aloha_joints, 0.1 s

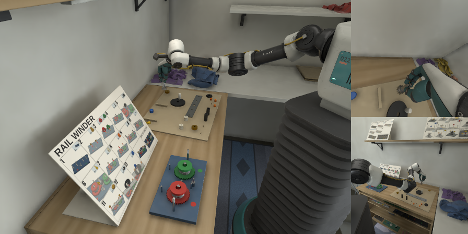R joints 24 56 72 17 -87 68, 405 -711 147, 0 0 -100, 7 -100 0, 4, tips 16 39 123, 24 58 125, 6 58 125, -10 43 56, -22 42 51. Torso joints 345. Base. Camera 873 342 642, -38 -75 -54, -89 45 0
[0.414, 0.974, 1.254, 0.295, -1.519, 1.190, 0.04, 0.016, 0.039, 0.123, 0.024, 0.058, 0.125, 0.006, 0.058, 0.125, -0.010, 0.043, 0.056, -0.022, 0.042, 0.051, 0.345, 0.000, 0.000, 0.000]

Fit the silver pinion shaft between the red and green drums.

[0.318, 1.005, 1.388, 0.362, -1.504, 1.194, 0.00, 0.016, 0.046, 0.121, 0.023, 0.055, 0.124, 0.006, 0.055, 0.123, -0.011, 0.042, 0.056, -0.021, 0.041, 0.051, 0.345, 0.000, 0.000, 0.000]
